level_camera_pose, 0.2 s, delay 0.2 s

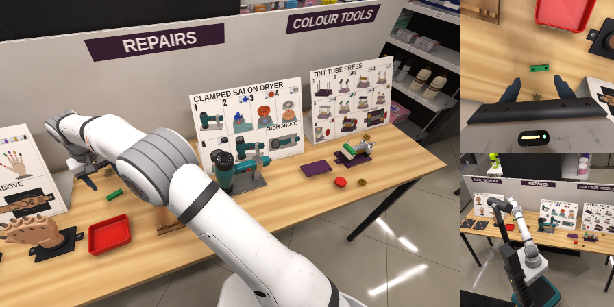R -403 580 416, 1 100 0, -76 1 -65, 70. Base. Camera 669, 0 74 68, 100 0 0
R399645354501600500424501435070 B500500500

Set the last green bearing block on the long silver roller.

R399652354501600500424501435070
